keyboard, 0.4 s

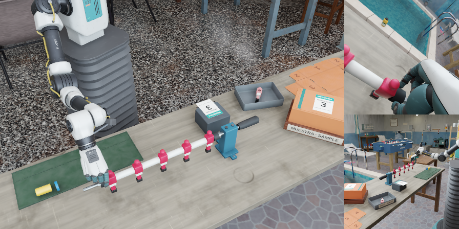R -257 931 699, 0 100 0, 47 0 -88, 18, tips 13 23 124, 16 68 126, 6 45 63, -10 42 56, -22 41 51. Base. Camera 1060, -1 67 74, 100 2 0

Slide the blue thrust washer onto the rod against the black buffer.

> a49 r20 w1 z16 thumb 1 -8 0 index 0 11 0 middle 0 -1 8 ring 0 -2 6 little 0 -1 5
